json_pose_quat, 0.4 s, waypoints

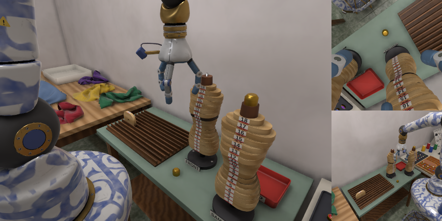R 434 34 1076, 0 1 -100, 90 44 1, 97, tips 0 -57 147, 49 28 146, -49 29 146. Base. Camera 59 -337 1275, 60 67 -44, 73 -68 -4
{"arm": {"position": [0.434, 0.034, 1.076], "rotation": [0.001, -0.529, -0.848, -0.005], "gripper": 0.097, "thumb": [0.000, -0.057, 0.147], "index": [0.049, 0.028, 0.146], "middle": [-0.049, 0.029, 0.146]}, "base": [0.000, 0.000, 0.000]}

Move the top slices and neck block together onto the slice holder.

{"arm": {"position": [0.504, 0.024, 1.112], "rotation": [0.004, -0.644, -0.765, -0.005], "gripper": 0.098}}
